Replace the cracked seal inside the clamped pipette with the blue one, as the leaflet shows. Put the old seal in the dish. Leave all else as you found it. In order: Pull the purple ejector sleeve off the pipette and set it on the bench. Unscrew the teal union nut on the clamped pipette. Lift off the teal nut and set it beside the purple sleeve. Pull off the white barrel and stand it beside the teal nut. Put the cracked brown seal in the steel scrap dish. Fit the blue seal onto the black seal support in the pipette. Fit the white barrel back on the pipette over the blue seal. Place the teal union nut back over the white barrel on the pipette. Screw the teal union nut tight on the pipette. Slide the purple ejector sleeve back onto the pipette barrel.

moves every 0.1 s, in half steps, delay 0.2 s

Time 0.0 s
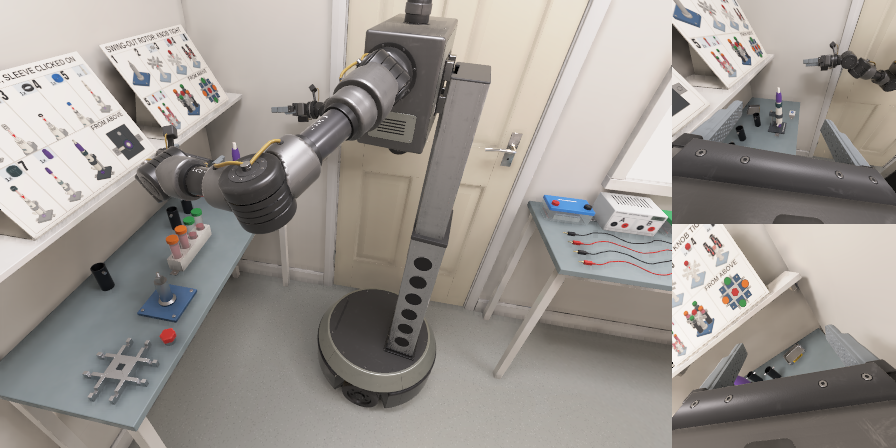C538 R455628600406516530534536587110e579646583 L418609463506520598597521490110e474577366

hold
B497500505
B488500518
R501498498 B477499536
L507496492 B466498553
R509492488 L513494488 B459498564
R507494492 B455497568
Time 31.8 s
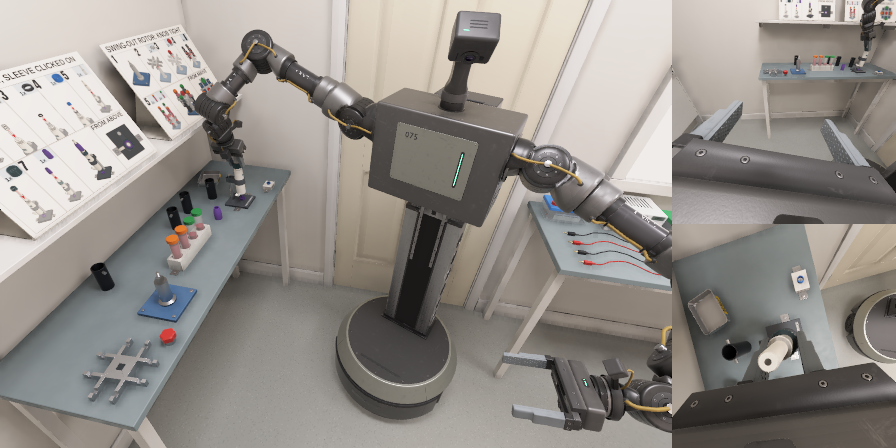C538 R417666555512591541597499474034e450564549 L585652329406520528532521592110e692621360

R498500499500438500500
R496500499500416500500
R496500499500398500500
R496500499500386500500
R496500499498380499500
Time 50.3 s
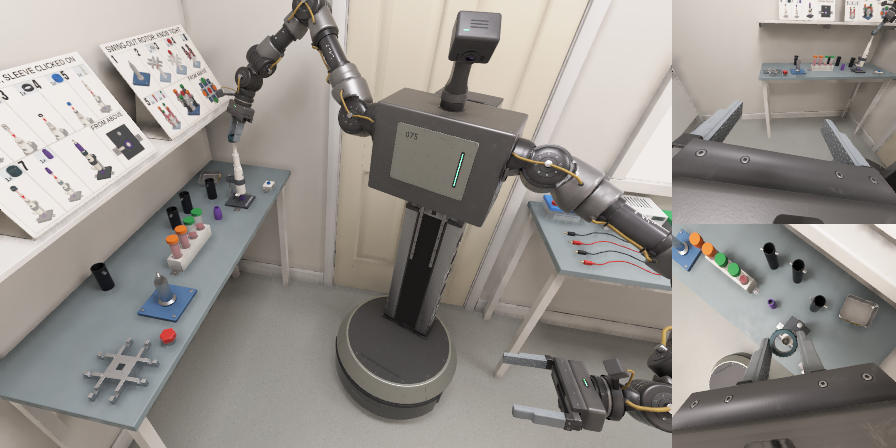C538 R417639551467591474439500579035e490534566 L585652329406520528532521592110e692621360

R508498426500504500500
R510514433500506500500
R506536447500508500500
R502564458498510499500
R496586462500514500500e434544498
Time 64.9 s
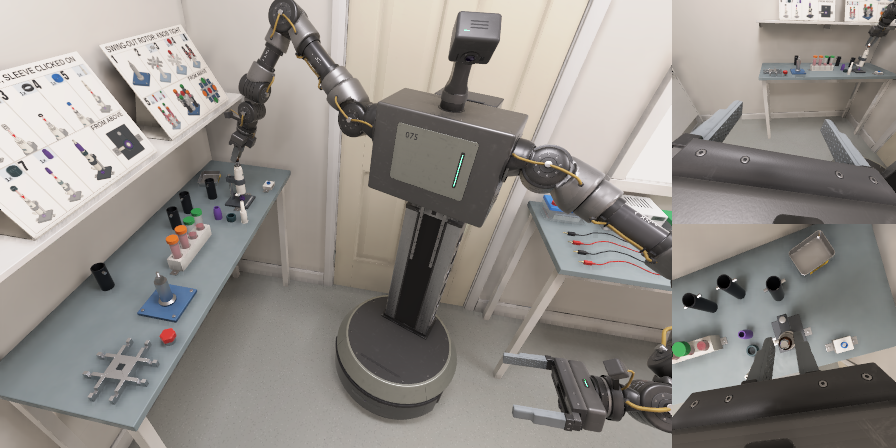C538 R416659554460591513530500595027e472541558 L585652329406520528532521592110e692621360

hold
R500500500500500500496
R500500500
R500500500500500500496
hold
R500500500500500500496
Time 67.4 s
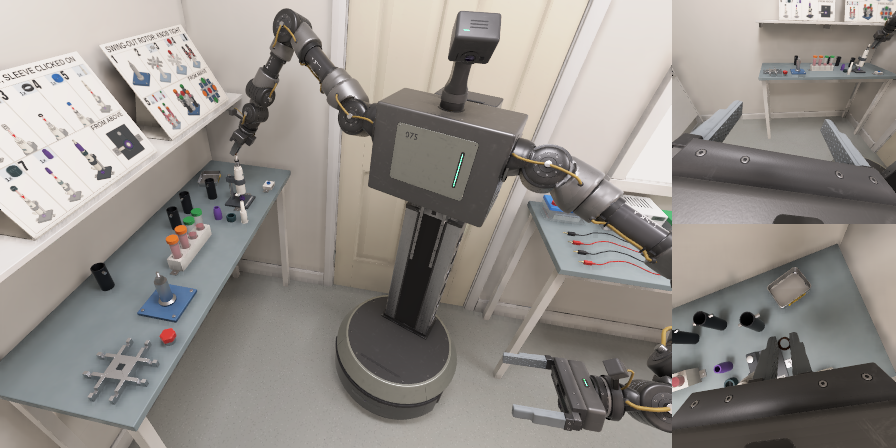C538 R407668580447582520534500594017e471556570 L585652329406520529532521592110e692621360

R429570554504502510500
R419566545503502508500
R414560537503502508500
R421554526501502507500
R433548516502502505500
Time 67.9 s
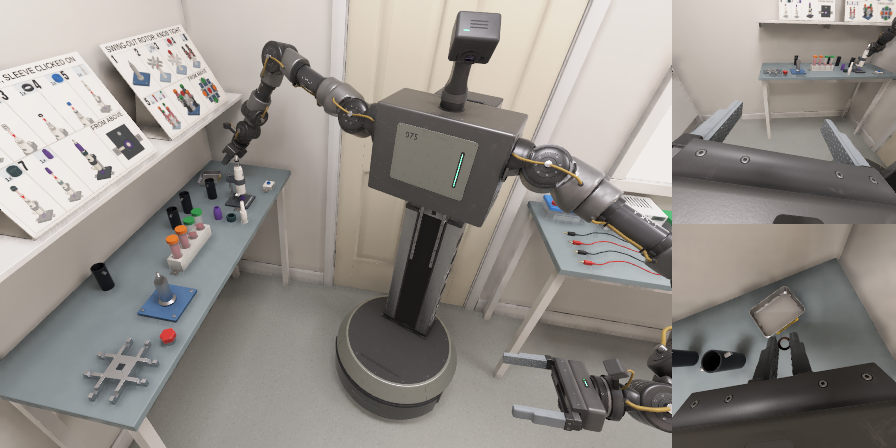C538 R390686594441577524536499593017e459579569 L585652329406520528532521592110e692621360

R452538511
R471528508501502503500
R488516504
hold
hold
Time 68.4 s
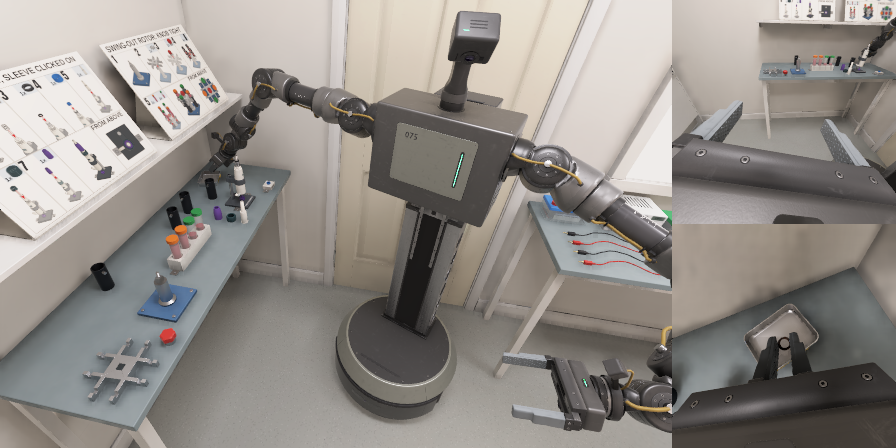C538 R376697597438575525537500593017e453593565 L585652328406520528532521592110e692621360

hold
R491516505
R482532508
R477540508
R480536507
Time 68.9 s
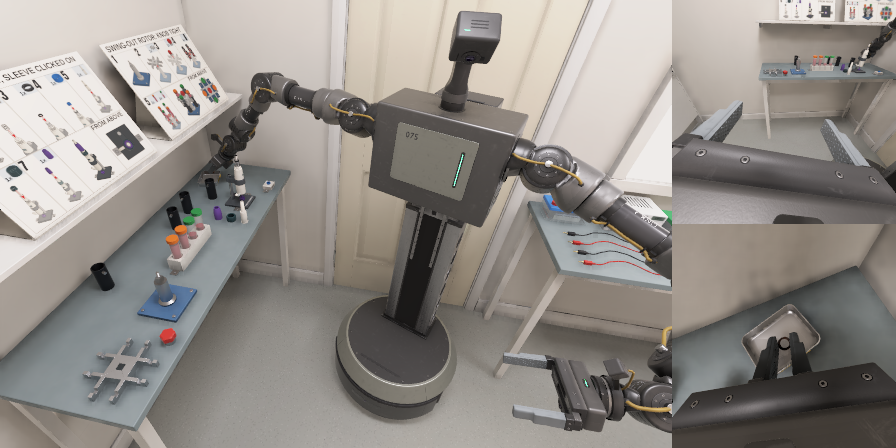C538 R375700598438575525537500593017e451597563 L585652328406520528532521592110e692621360

R487526506
R494516504
R497506503
hold
hold
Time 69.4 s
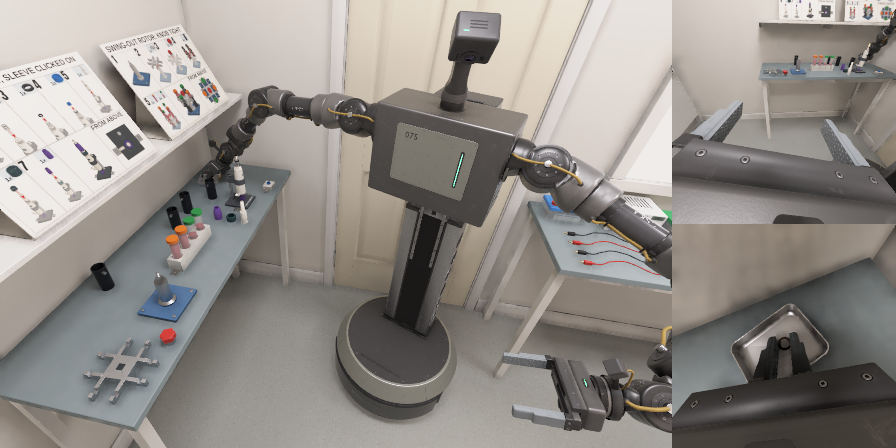C538 R372706599438574525537500593017e449606560 L585652328406520528532521592110e692621360

hold
R500500500500500500517
hold
hold
hold
R505488498
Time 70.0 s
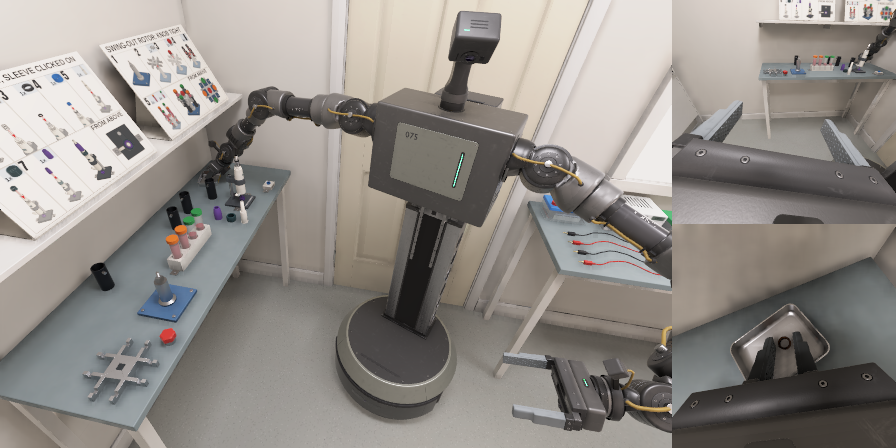C538 R371706599438574525537500593034e449606560 L585652328406520528532521592110e692621360

R514468491499504497500
R530448484498506495500
R550436472496508494500
R572438466495508491500
R587454466493508491500
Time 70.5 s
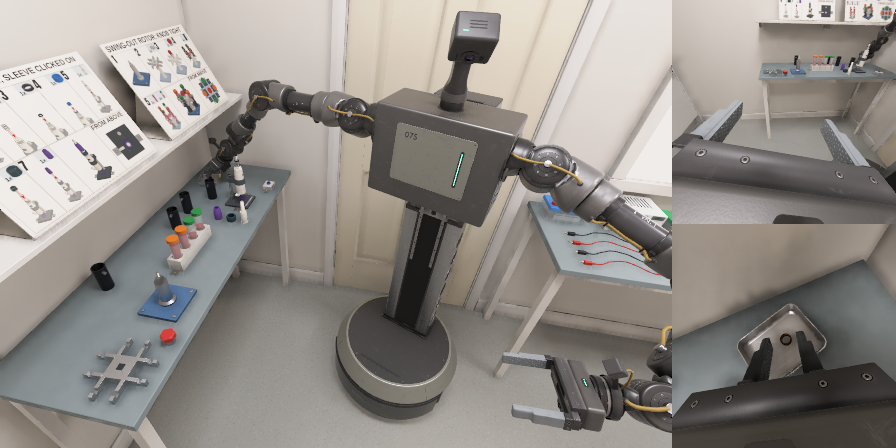C538 R376699597441576526540500592034e453593565 L585652329406520528532521592110e692621360

R599472468494510489496e544428530
R606488471494510489500e538442524
R612500473494510489500
R612510478494510489497
R612516478494510489500
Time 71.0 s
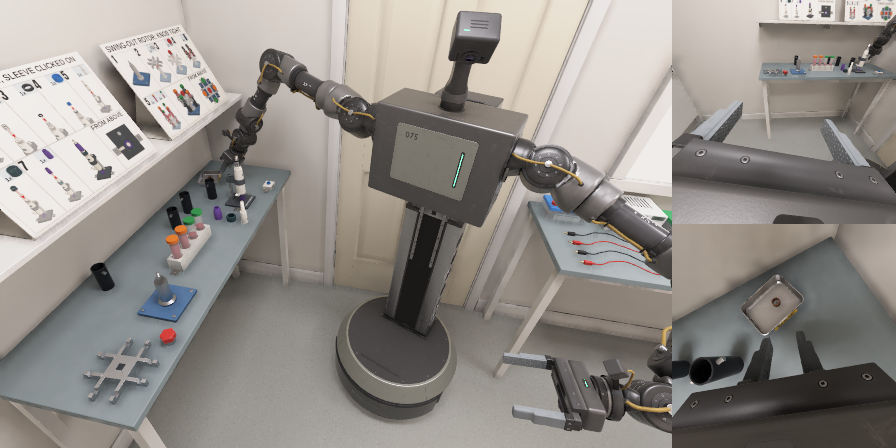C538 R399690589449582527547501588030e462575572 L585652328406520528532521592110e692621360

R611518480494512489500
R611520480494512489500
R609520481494510489500
R600518482496510490500e512496509
R587512483495510491500e512498509
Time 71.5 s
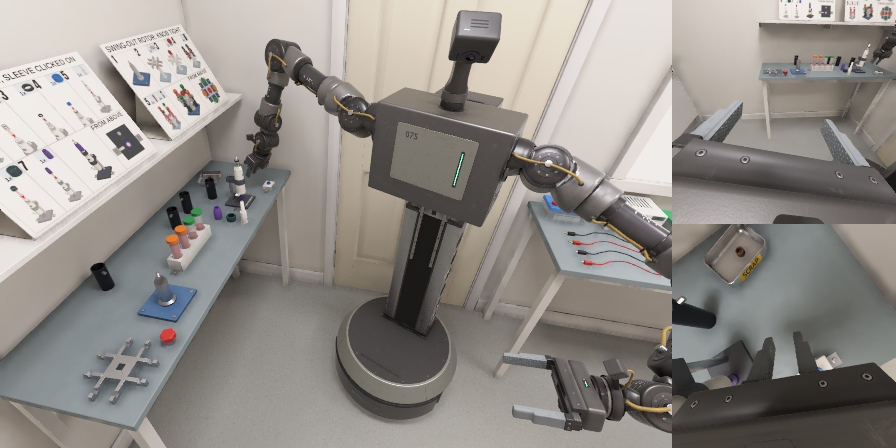C538 R427694584459587527556500583027e466570573 L585652328406520528532521592110e692621360

R566506485496506494500
R549502490498504495500
R529500492
R512500498499502497500
hold
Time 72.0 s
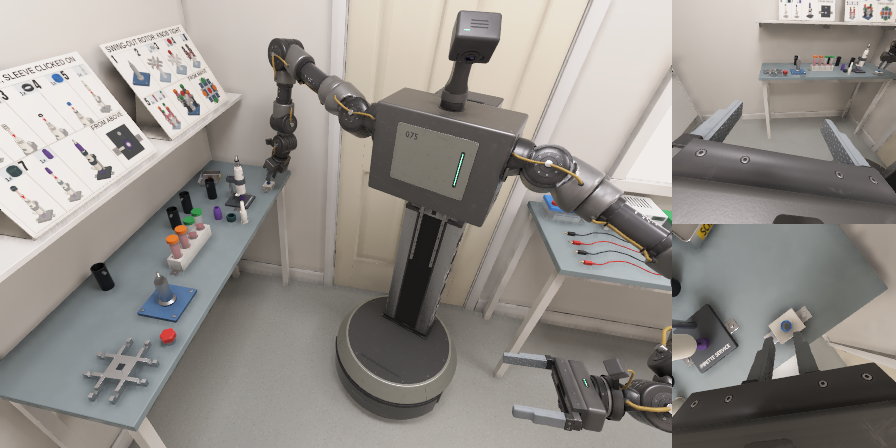C538 R446696580466590527561499580027e467569574 L585652328406520528532521592110e692621360

hold
hold
hold
R489512511
R477526519
R471532523
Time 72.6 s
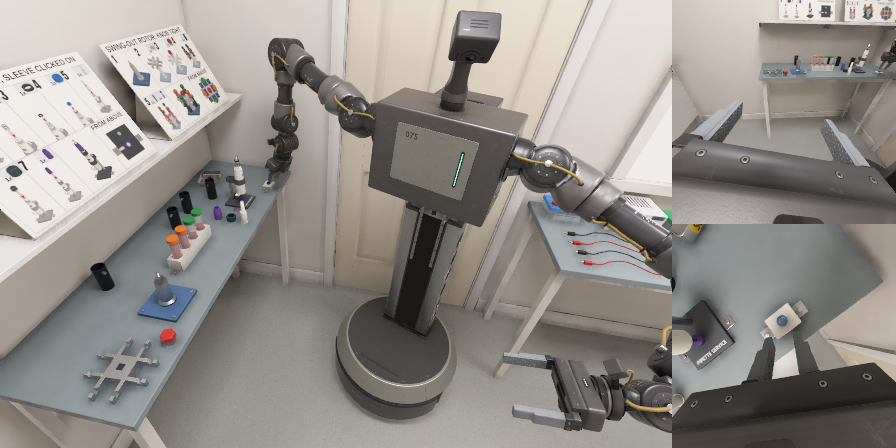C538 R446696580467591526561499579027e467570574 L585652328406520528532521592110e692621360

R473528519
R481520516
R489514511
R496506505
R497502501
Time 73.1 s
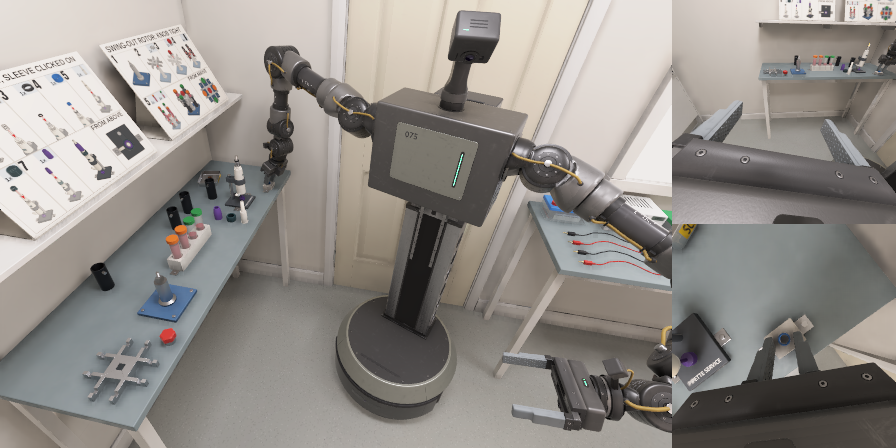C538 R440703585467591526561499579027e464576573 L585652329406520528532521592110e692621360

hold
R500500500499500502496
hold
hold
hold
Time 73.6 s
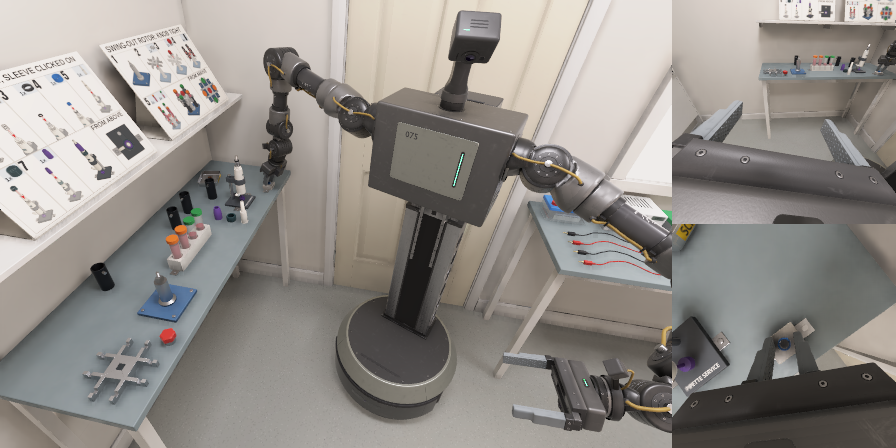C538 R440703585466590526561500579027e463576573 L585652328406520528532521592110e692621360

R500500500501500498496
hold
R500500500500500500496
hold
hold
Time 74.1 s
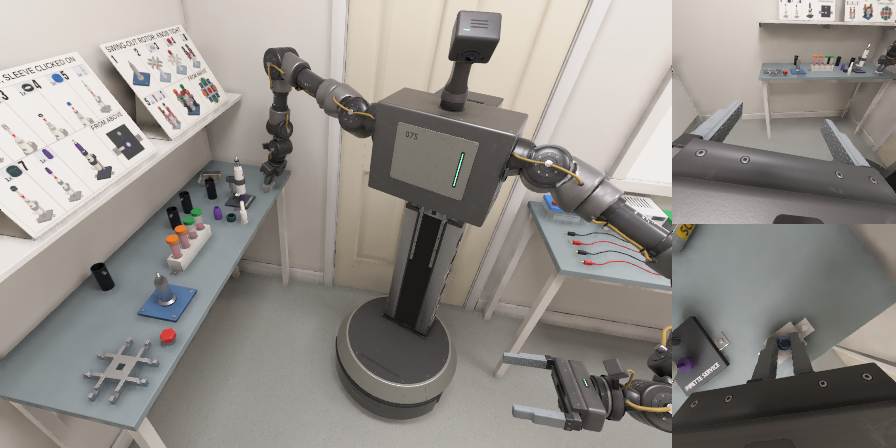C538 R440703585467591526561499579018e463576573 L585652328406520528532521592110e692621360

hold
R500500500500500500496
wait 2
R500488500
R501474498500498500500
R500458489500494500500
R498446478500490500500
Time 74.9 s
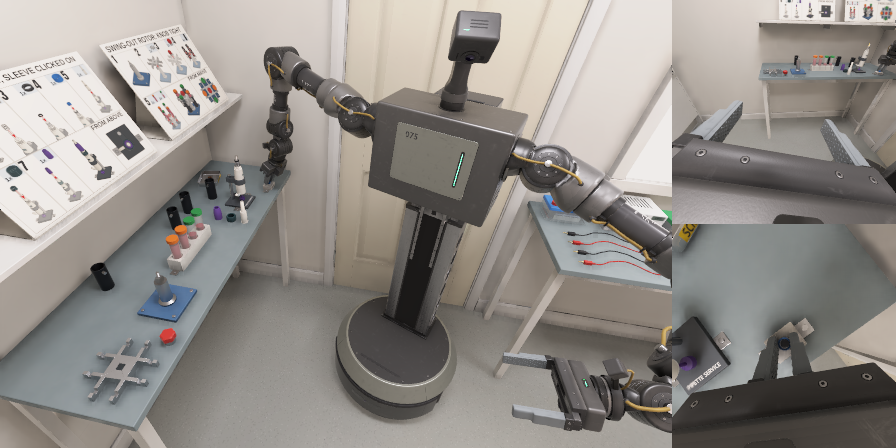C538 R440701585466591526561500580017e465574573 L585652329406520528532521592110e692621360

R494428461500484500500
R490416449500480500500
R482406441500478500500
R477406439500478500500
R471410437498480499500
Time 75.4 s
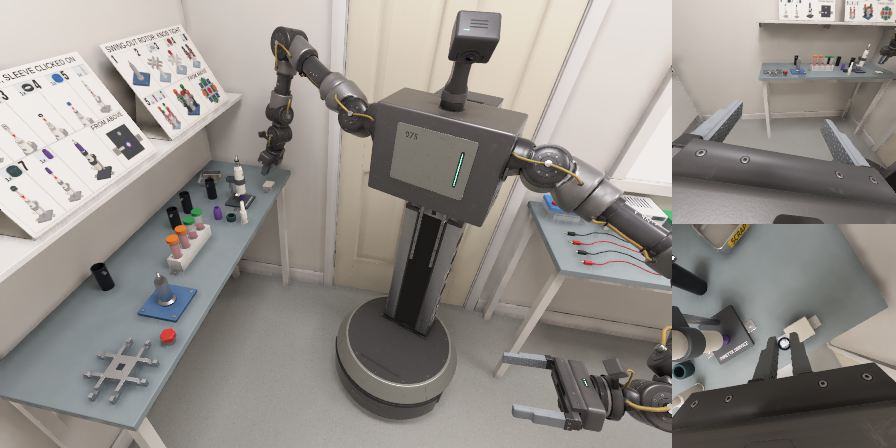C538 R438683575463590521549499587017e473557572 L585652329406520528532521592110e692621360

R467414437498482499500
R460416439500484500500
R456422444500486500500
R453434449499488502500
R456448459499490502500
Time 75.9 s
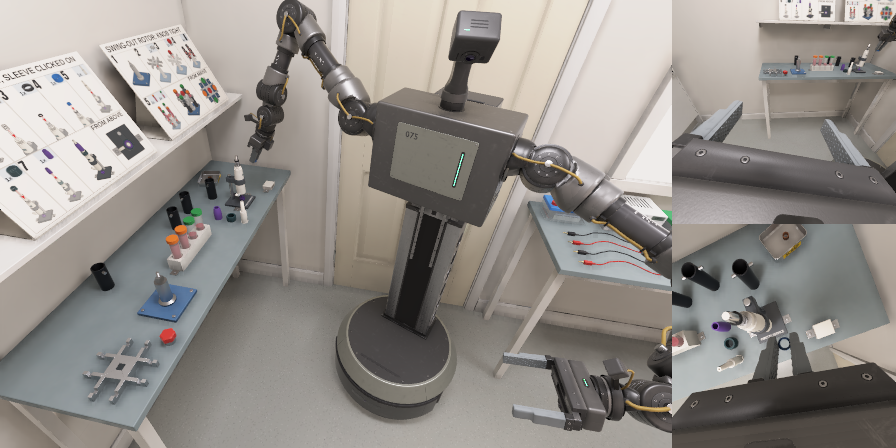C538 R429661559461591515535499594017e478539563 L585652328406520528532521592110e692621360

R463466474500494500500
R470480484500496500500
R483492493
hold
hold
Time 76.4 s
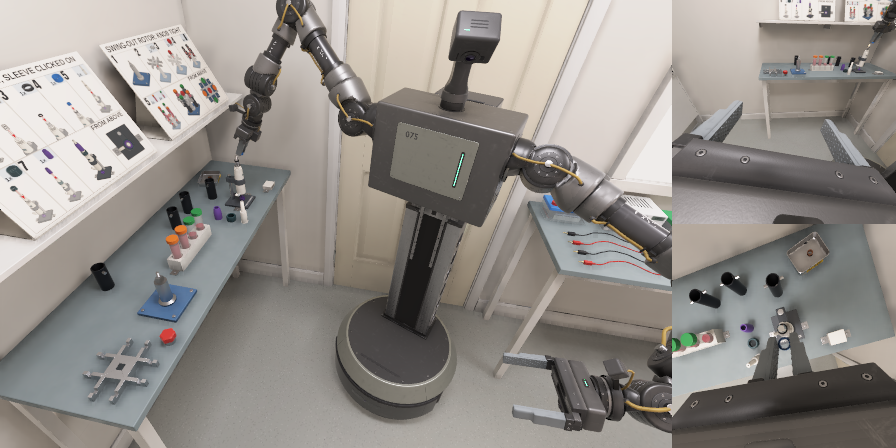C538 R421652553459590513530499596017e478535558 L585652328406520528532521592110e692621360

hold
hold
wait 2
R488502504
R477504508
R475506507
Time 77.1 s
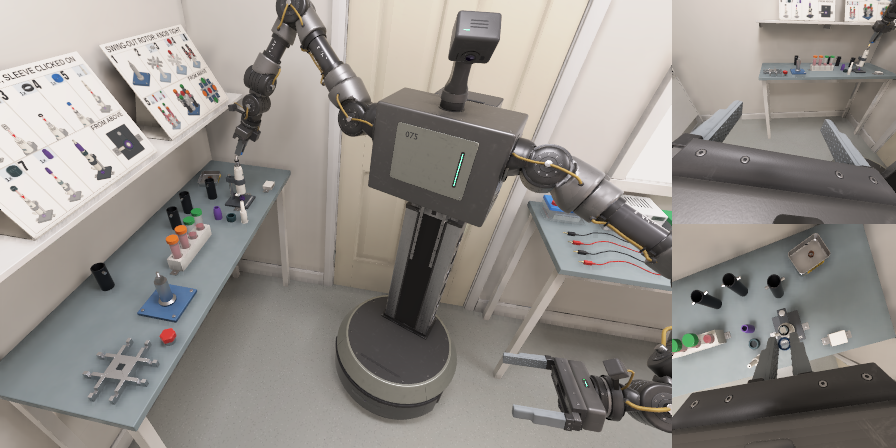C538 R421652553459590513530500595017e478535558 L585652328406520528532521592110e692621360

R483508506
R492510503
R499512502
R500514500
R500516500
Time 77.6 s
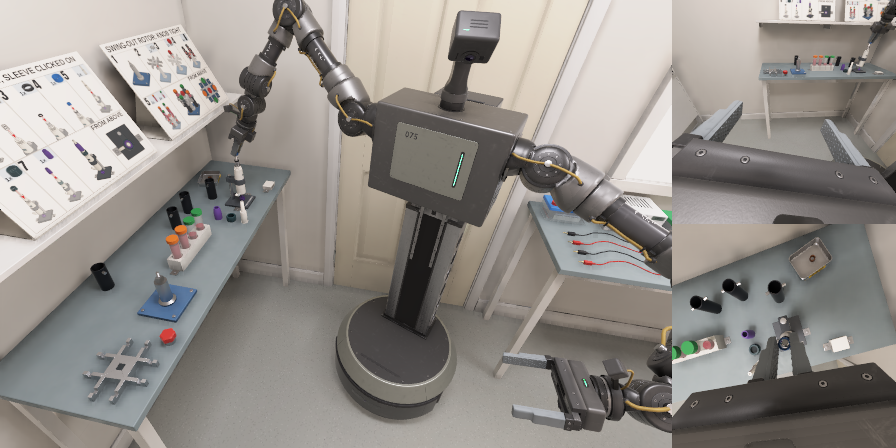C538 R416654554459590513530500595017e475538558 L585652328406520528532521592110e692621360

R500520500
R502520501
hold
hold
R500500500
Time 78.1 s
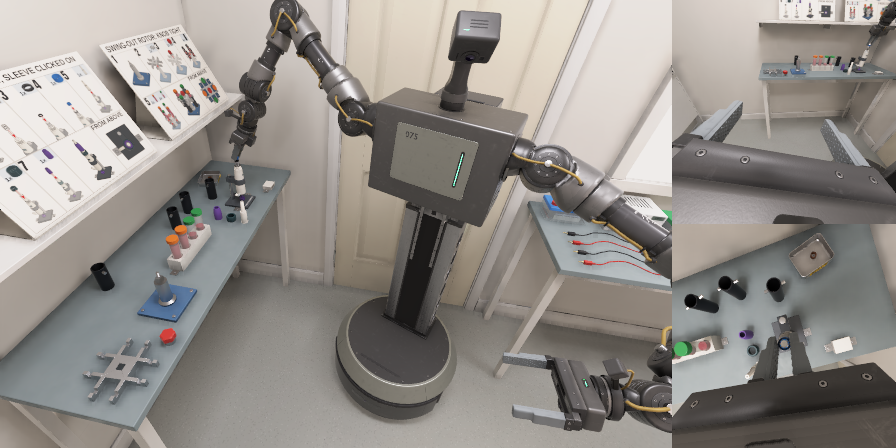C538 R416659554459590513530500596017e473541559 L585652328406520528532521592110e692621360

hold
hold
hold
R500500500500500500524
hold
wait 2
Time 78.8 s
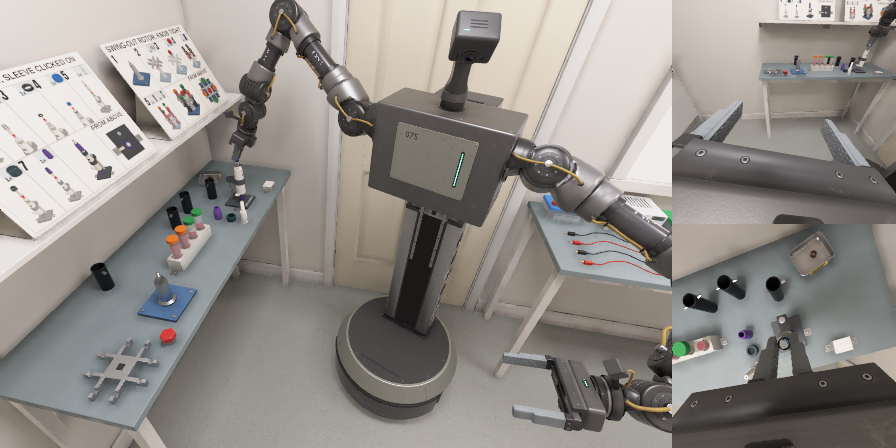C538 R416659554459590513530500595024e473541559 L585652328406520528532521592110e692621360

hold
hold
R503494499
R510476496500498500500
R521462491500496500500
R526468484
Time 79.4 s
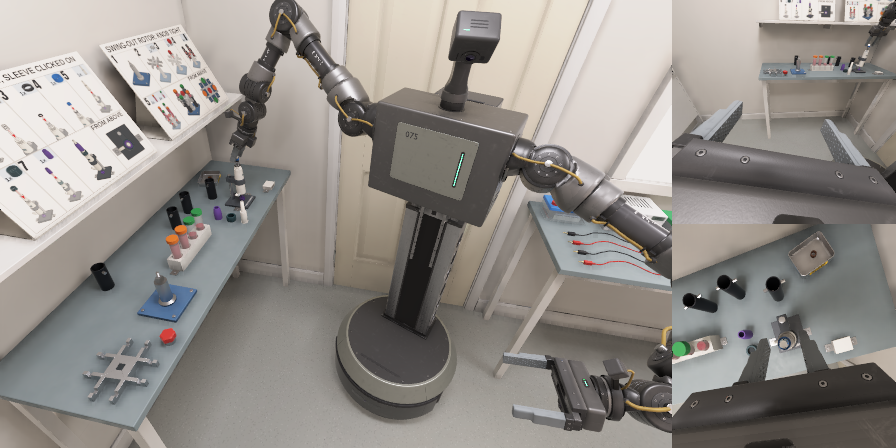C538 R417658554459590513530500596041e474539559 L585652328406520528532521592110e692621360

R527490474500496500500
R526522461498494499500
R525550448498490499500
R526570435500486500500
R527580427500484500500
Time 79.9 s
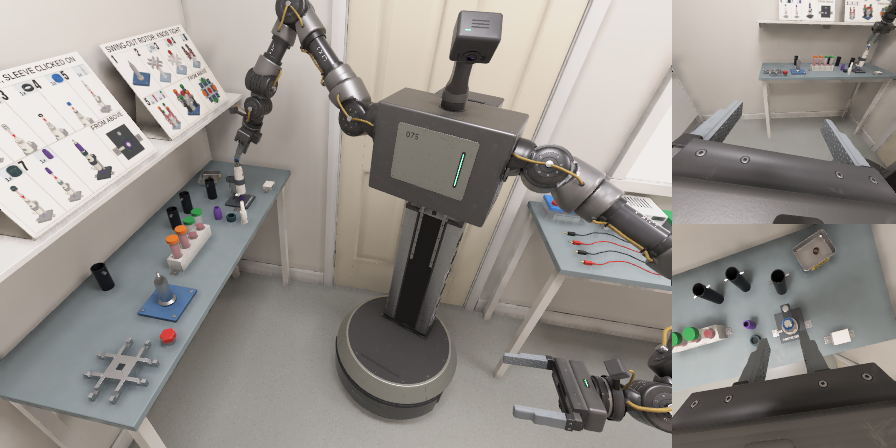C538 R423656548459590511525500597041e474538558 L585652328406520528532521592110e692621360

R526582420500480500500
R525578422500478500500
R523568427500478500500
R520556439498480499500
R516538455498484499500
